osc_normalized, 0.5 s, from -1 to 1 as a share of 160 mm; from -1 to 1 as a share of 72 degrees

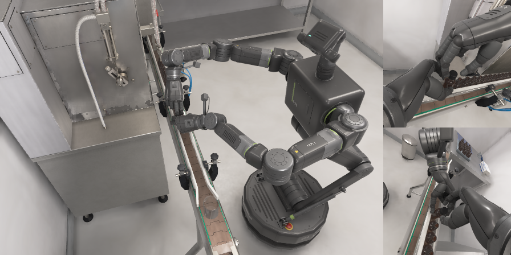R 599 -151 1024, 0 -1 -100, 22 98 -1, 29, tips 15 25 124, 24 69 125, 6 69 125, -10 40 65, -22 40 58. L 595 -145 974, 0 -81 -59, -100 0 0, 25, tips 14 -30 124, 23 -70 125, 6 -70 125, -10 -43 56, -22 -42 51. Camera 757 784 1884, -15 -68 -72, -97 26 -4

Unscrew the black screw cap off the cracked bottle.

[-0.008, 0.006, -0.005, -0.003, 0.000, -0.711, 0.39, 0.000, 0.000, 0.000, 0.000, 0.000, 0.000, 0.000, 0.000, 0.000, 0.000, 0.000, 0.000, 0.006, 0.000, 0.003, 0.000, -0.001, 0.000, 0.000, 0.000, 0.000, 0.79, 0.000, 0.000, 0.000, 0.000, 0.000, 0.000, 0.000, 0.000, 0.000, 0.000, 0.000, 0.000, 0.000, 0.000, 0.000]
